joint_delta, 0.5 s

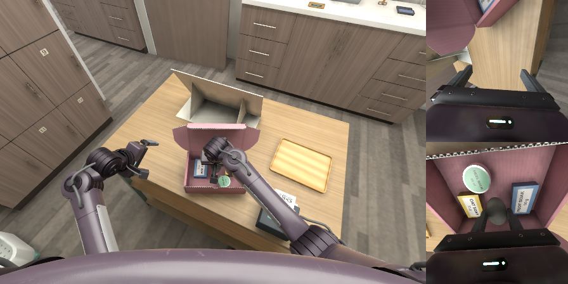R joints 17 3 -39 80 -12 -78 50, 512 1 865, 28 0 -96, -1 100 -1, 44. L joints -4 -9 31 110 -63 -64 89, 487 259 946, 56 -20 -80, -65 49 -58, 110. Torso joints 862. Base. Camera 128 4 1562, 58 1 -82, 3 -100 0

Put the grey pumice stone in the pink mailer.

R517468522396494540481515 L500500501500498501501500 B500500500
